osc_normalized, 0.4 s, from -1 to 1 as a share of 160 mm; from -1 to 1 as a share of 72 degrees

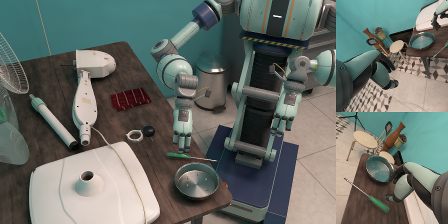R 663 -188 100, 5 -8 -100, 95 31 3, 41, tips 15 19 124, 24 75 126, 6 75 125, -10 41 66. L 545 105 177, -1 0 -100, -100 0 1, 31, tips 15 -23 124, 24 -70 125, 7 -70 125, -10 -40 66. Camera 1496 97 982, -71 -29 -64, -38 93 0

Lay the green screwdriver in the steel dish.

[-0.139, -0.134, -0.017, -0.003, 0.012, -0.075, 0.14, 0.000, 0.000, 0.000, 0.000, 0.000, 0.000, 0.000, 0.000, 0.000, 0.000, 0.000, 0.000, 0.000, 0.000, 0.000, 0.000, 0.000, 0.000, 0.34, 0.000, 0.000, 0.000, 0.000, 0.000, 0.000, 0.000, 0.000, 0.000, 0.000, 0.000, 0.000]
